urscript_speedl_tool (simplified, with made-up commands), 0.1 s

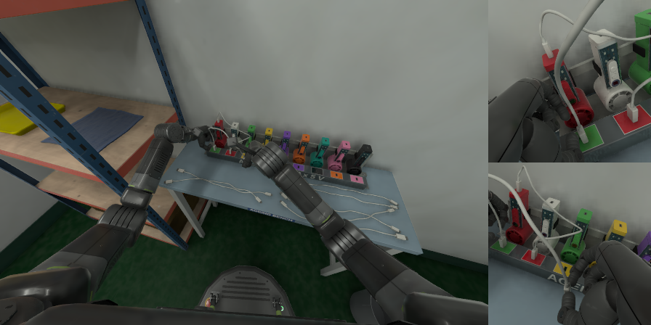R 3 464 410, -38 90 19, 27 -9 96, 1, tips 17 35 106, 20 57 108, 6 45 62, -10 43 56, -22 42 51. L -146 512 551, 37 93 9, -26 19 -95, 8, tips 17 -30 107, 18 -64 108, 6 -43 74, -10 -40 65, -21 -39 60. Base. Camera 580, 0 76 65, 100 0 0

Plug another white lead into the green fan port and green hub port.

right: speedl(in_tool([0.000, 0.000, 0.000, 0.00, 0.00, 0.00]), a=5)
right: rq_move(255)
right: set_thumb([0.000, 0.000, 0.000])
right: set_index([0.000, 0.000, 0.000])
right: set_middle([0.000, 0.000, 0.000])
right: set_ring([0.000, 0.000, 0.000])
right: set_little([0.000, 0.000, 0.000])
left: speedl(in_tool([0.030, 0.003, 0.030, -0.35, 0.38, -0.14]), a=5)
left: rq_move(233)
left: set_thumb([0.000, 0.000, 0.000])
left: set_index([0.000, 0.000, 0.000])
left: set_middle([0.000, 0.000, 0.000])
left: set_ring([0.000, 0.000, 0.000])
left: set_little([0.000, 0.000, 0.000])
set_base([0.000, 0.000, 0.00])
